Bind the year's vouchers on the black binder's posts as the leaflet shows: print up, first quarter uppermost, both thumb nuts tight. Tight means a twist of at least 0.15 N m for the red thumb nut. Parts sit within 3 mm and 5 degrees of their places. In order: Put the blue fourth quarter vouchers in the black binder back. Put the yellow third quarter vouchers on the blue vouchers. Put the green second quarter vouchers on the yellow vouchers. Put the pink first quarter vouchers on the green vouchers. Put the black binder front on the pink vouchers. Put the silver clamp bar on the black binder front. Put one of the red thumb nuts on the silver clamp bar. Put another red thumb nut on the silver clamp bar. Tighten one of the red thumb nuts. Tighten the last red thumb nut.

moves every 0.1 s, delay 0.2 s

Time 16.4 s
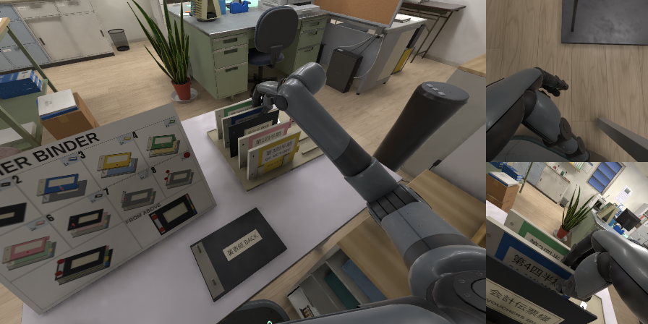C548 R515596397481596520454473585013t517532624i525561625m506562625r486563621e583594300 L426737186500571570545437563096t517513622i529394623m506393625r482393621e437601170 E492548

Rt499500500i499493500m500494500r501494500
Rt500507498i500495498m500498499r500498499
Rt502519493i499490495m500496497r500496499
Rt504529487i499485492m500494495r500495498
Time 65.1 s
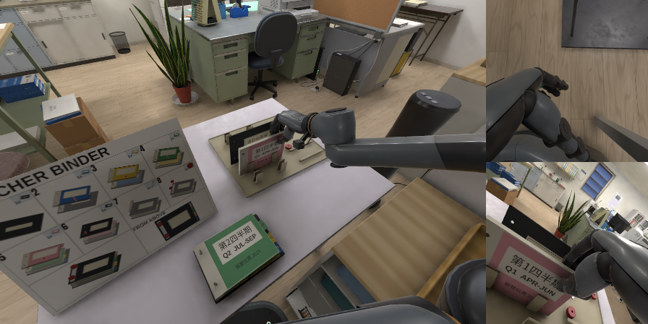C548 R530605373479594527456466583010t516534624i525561625m506559625r486563620e616540285 L426737186500571570545437563096t517513622i529394623m506393625r482393621e437601170 E492548

Rt501510497i500496499m500496498r501492500
Rt503521492i499490496m500492496r501491499
Rt504531486i499485492m500489495r500496499
Rt504531485r500494498
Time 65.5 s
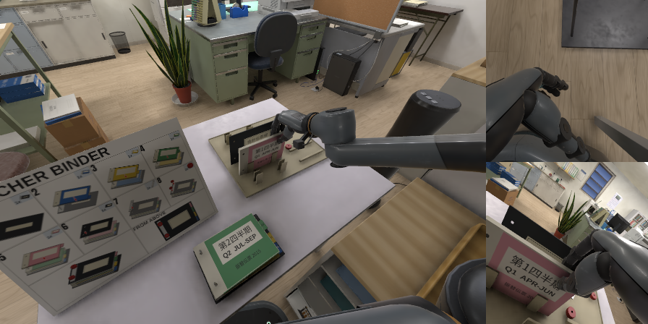C548 R530605373479594527456466583007t516534625i524557626m506558625r486559621e616540285 L426737186500571570545437563096t517513622i529394623m506393625r482393621e437601170 E492548

Rt504530486i499485493
Rr500494497
Rr501493497
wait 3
R500499501
hold
hold
R500488501500500500500
R500474501498500499500
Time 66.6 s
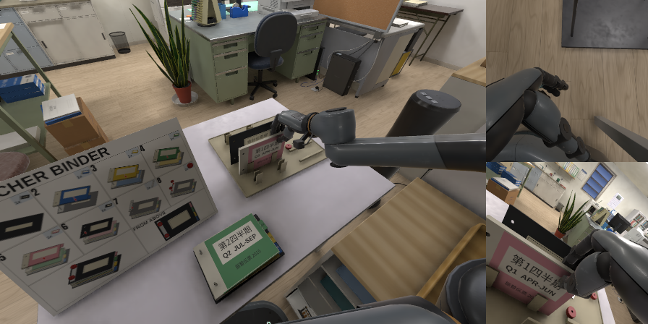C548 R530605373479594527455466583004t516537623i524557624m506557625r486558622e615540285 L425737186500571570545437563096t517513622i529394623m506393625r482393621e437601170 E492548

R499460501497501498500
R499452500495501497500
R496456495492500495500
R492468487488500492500
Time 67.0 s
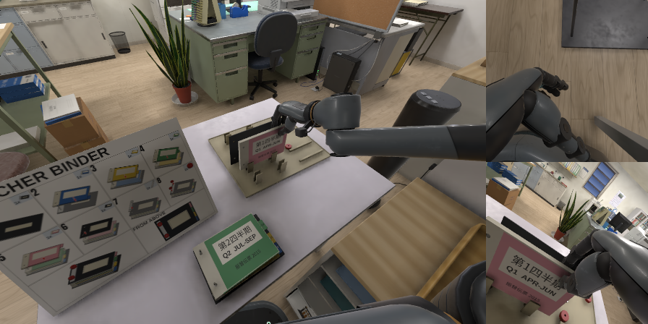C548 R530595374481595525455469584004t516537623i524557624m506557625r486558621e615534283 L425737186500571570545437563096t517513622i529394623m506393625r482393621e437601170 E492548

R486485476482499490500
R482498468478499488500
R480505464476499486500t505529487m500492497r500497499
R480508464476499486500
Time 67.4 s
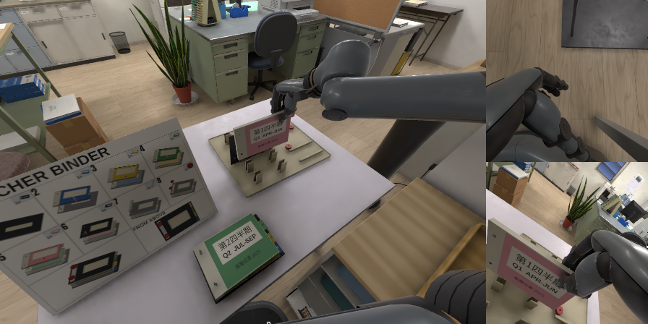C548 R526581368490599507453489587003t516537624i524557624m506556624r487555620e611524284 L425737186500571570545437563096t517513622i529394623m506393625r482393621e437601170 E492548

R480510464475498486500e469486526
R480513464475498486500e465488527
R479515465476499486500
R479518465476499486500
